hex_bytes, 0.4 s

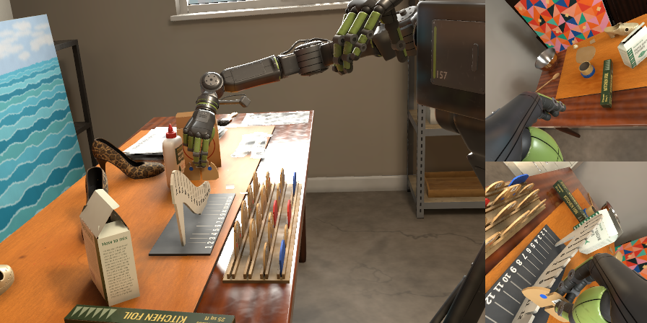R -153 473 1486, -22 97 -5, -13 -8 -99, 0, tips 15 40 125, 24 54 126, 6 55 125, -10 43 56, -22 42 51. L 192 142 902, 0 100 0, 92 0 38, 96, tips 15 12 123, 21 -106 124, 4 -106 125, -13 -107 122, -28 -104 102. Base. Camera 625, -3 31 95, 100 8 0

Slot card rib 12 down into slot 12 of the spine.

7FD7A284B843836846FFF8008008008008008008008008008008008008008008007FD8097FD800800800000800800800800800800800800800800800800800800800800800800
